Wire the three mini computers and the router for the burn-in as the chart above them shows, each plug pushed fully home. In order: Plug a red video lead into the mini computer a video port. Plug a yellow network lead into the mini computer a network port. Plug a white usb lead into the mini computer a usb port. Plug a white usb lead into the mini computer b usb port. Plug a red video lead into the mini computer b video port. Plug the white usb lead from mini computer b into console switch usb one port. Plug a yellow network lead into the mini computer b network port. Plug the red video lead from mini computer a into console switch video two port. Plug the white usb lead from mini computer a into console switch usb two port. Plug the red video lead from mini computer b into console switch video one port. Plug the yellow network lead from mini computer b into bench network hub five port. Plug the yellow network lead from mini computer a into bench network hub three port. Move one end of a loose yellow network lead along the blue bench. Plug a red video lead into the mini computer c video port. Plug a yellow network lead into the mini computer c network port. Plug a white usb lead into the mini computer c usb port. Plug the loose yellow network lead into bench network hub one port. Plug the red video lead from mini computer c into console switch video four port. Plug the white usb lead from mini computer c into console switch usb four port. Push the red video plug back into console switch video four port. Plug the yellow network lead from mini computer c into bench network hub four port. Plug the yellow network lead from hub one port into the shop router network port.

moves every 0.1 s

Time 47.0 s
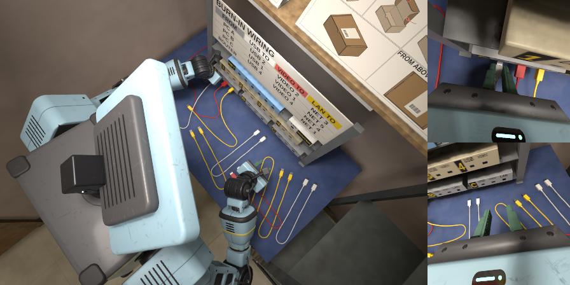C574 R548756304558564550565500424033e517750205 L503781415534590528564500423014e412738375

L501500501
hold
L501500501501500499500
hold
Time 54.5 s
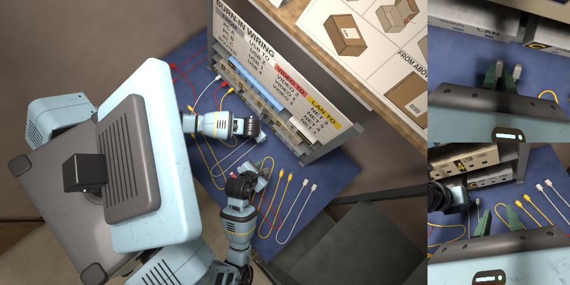C574 R549756304558564550565500424033e517750205 L548787349528593523563500422014e456729338

L481470514
L469474522500499500500
L462484533
L462495541e465514533
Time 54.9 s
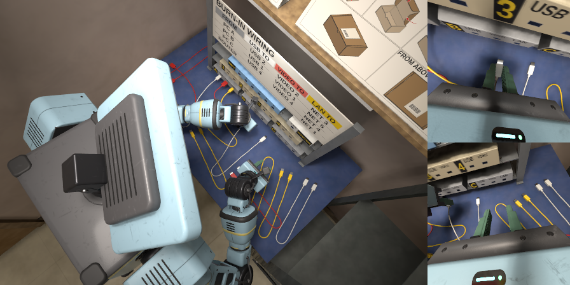C574 R549756304558564550565500424033e517750205 L535778360528593523563500423014e445736350

L474505539e475506526
L492509532
L502508519500499500500
L502503508
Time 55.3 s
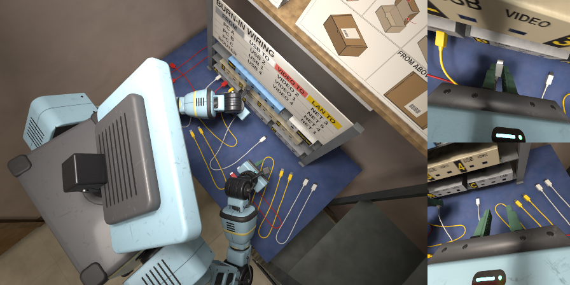C574 R549756304558564550565500424033e517750205 L531781371528593523564500423014e439737357

hold
hold
L504501506
L507501511501500499500
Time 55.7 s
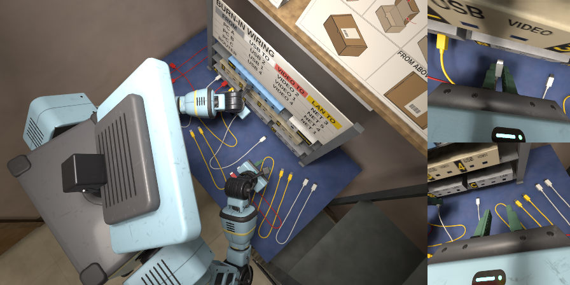C574 R549756304558564550565500424033e517750205 L532781373528593523564500423014e439737357

L509500511
L508500508
L507499505
L505500503
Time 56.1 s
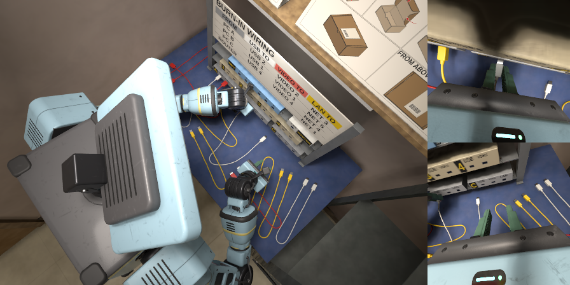C574 R549756304558564550565500424033e517750205 L535781376529593524564500423014e442734357

L503501503
L504501504
L505501505
L506501506
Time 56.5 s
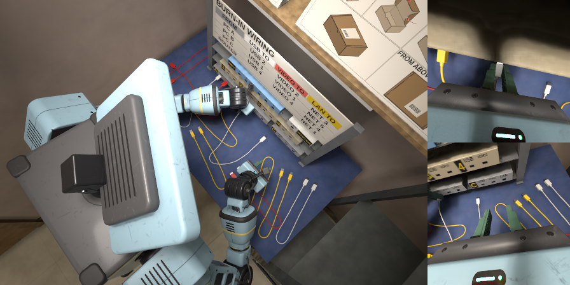C574 R548756304558564550565500424033e517750205 L536781376528593523564500423014e444733357

L507501507
L509501509
L509501509
L509501509
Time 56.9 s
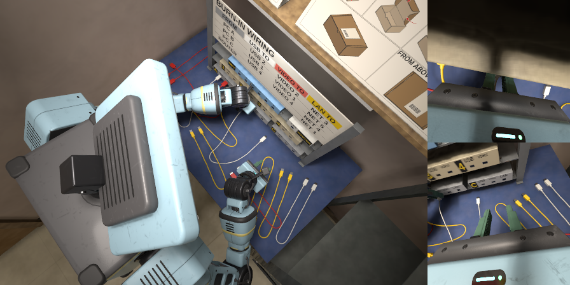C574 R548756304558564550565500424033e517750205 L537781377527594522564500423014e446730356

L510501510
hold
hold
hold
